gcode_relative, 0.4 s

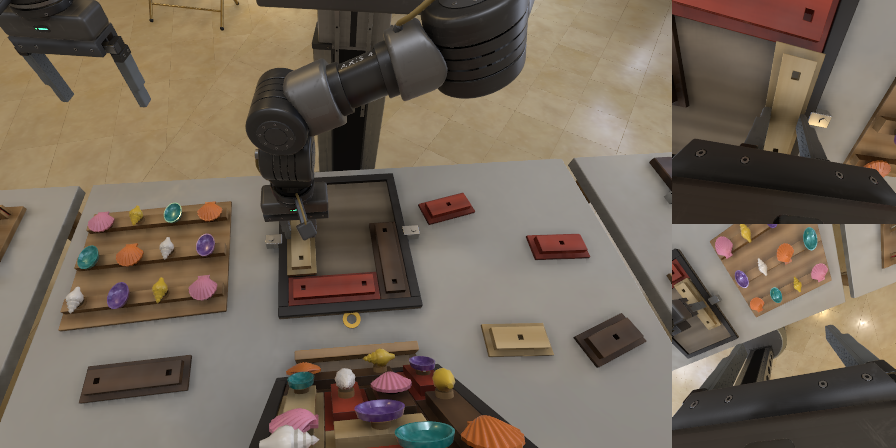R 404 -348 1072, 0 0 -100, 0 -100 0, 110. L 462 -65 824, 0 0 -100, 17 -99 0, 36. Camera 807 32 1393, -54 -4 -84, -9 100 1

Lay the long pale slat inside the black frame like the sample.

T2 G91 G1 X-2.1 Y1.9 Z-3.3 A0.0 B0.0 C0.0 S31.5
